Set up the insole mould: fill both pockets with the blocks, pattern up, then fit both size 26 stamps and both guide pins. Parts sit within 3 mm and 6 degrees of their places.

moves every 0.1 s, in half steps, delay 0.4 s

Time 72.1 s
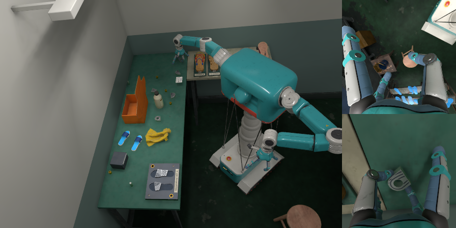C550 R467896723500600500444500583034t500477622i583500618m500524622r417500619e520827677 L577852430489598485468510594056t500535623i596500609m500465623r407500611e652788420

Ri509500493r496500496
Rr496500496
Rr494500495
Ri501500499r491500493
hold
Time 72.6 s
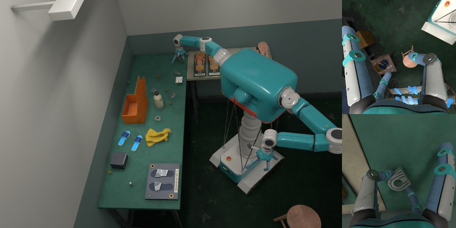C550 R467896723500600500444500583034t500477622i596500609m500524622r411500615e520827677 L577852430489598485468510594056t500535623i596500609m500465623r407500611e652788420

hold
R500484500
R500466496
R499440478503498503500
R500422458507496508500
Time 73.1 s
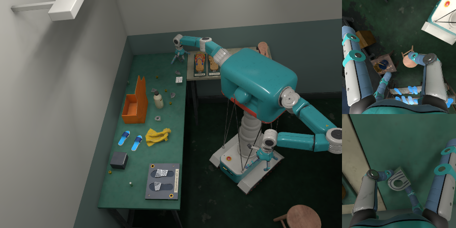C550 R467895723500600500444500583034t500477622i599500606m500524622r402500607e520827677 L577852430489598485468510594056t500535623i596500609m500465623r407500611e652788420

R498434442514496513500
R496458432518496517500e579496510
R496470423522496519500e572510502
R494476407520494523500e564542490
R494480389518492524500e552568478
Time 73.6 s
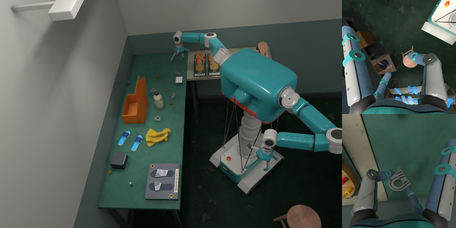C550 R466880714493599509442489581034t500477622i599500606m500524622r402500607e534820682 L577852430489598485468510594056t500535623i596500609m500465623r407500611e652788420

R491484381508490517500e524556480
R489486380497490507500e501528489
R491490381490490502500e485518493
R491490381488488501500e478518494
R491490381488488501500e470520493
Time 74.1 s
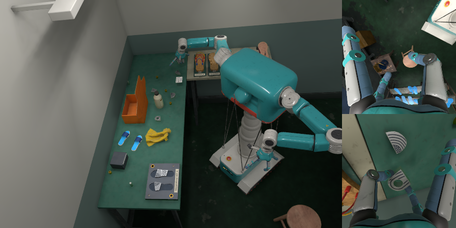C550 R464875689475594522442467574034t500477622i599500606m500524622r402500607e549830679 L577852430489598485468510594056t500535623i596500609m500465623r407500611e652788420

R491490381488488501500
R489490380489488499500e449504496
R490490383489490495500e435498497
R490490383491490496500e426506488
R490490383492490498500e421512479
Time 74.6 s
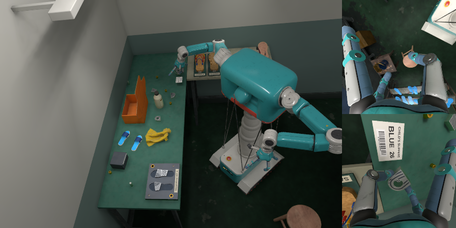C550 R461873656471595510435472571034t500477622i599500606m500524622r402500607e542835677 L577852430489598485468510594056t500535623i596500609m500465623r407500611e652788420

R491490381495490497500e415512474
R491488381495492497500e404504465
R489490380496492494500e392480466
R489494385497494492500e391478454
R490502403499496493500
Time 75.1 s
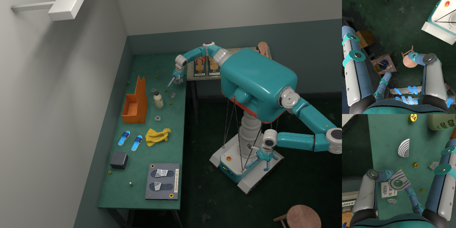C550 R458871623473596500428479566034t500477622i599500606m500524622r402500607e521837673 L577852430489598485468510594056t500535623i596500609m500465623r407500611e652788420

R492512422
R497520450498498499500
R498520475
R500512491
R501502498500498500500
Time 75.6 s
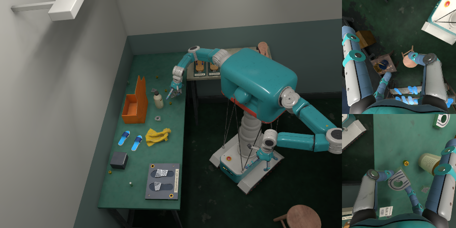C550 R455873593478598498424484563034t500477622i599500606m500524622r402500607e495835660 L577852430489598485468510594056t500535623i596500609m500465623r407500611e652788420

hold
hold
B500500503
B500500510
B500500523
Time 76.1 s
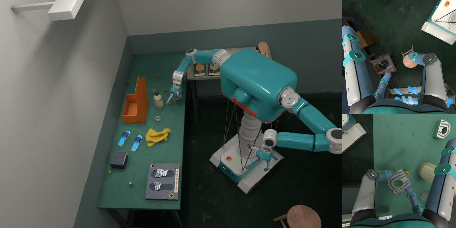C550 R455875591478598497423484562034t500477622i599500606m500524622r402500607e494836658 L577852430489598485468510594056t500535623i596500609m500465623r407500611e652788420

L504498502 B500500535
R501496498 B500501545
L501498498 B500502554
B500503563
L502498501 B500504569
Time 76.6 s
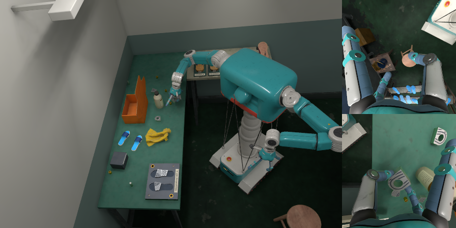C550 R453875584478598496420484557034t500477622i599500606m500524622r402500607e488836653 L584852430490598485463510592056t500535623i596500609m500465623r407500611e660788424

R501498498 L502498501 B500506573
B500508577
B500509578
B500511576
B500514572
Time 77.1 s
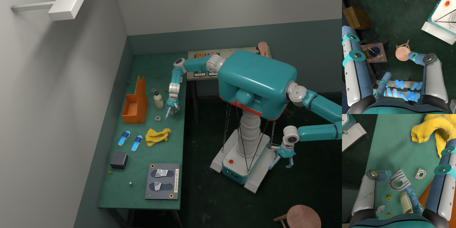C550 R448875548480598490407484535034t500477622i599500606m500524622r402500607e466837627 L615852433494598483440510579056t500535623i596500609m500465623r407500611e686788445

B499515566
B498517558
B497519551
B497521546
B496522538
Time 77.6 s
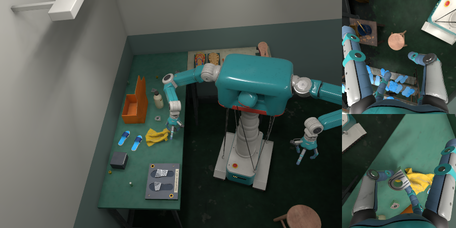C550 R452875511483598486402484510034t500477622i599500606m500524622r402500607e448837588 L643852443498598482422510561056t500535623i596500609m500465623r407500611e711788477

R499498502 B496524526
L498498499 B496525518
R500496504 B497526507
B501526493
B508526477
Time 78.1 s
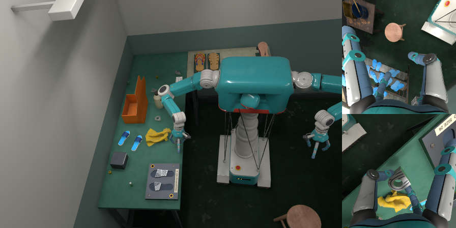C550 R459875491486598484401485495034t500477622i599500606m500524622r402500607e443837566 L657852452501598482413510549056t500535623i596500609m500465623r407500611e720788496

R500496500 L498498499 B516526451
R497498501 B522524428
L497498497 B526523413
L498498499 B530520404
R500498500 B533518399
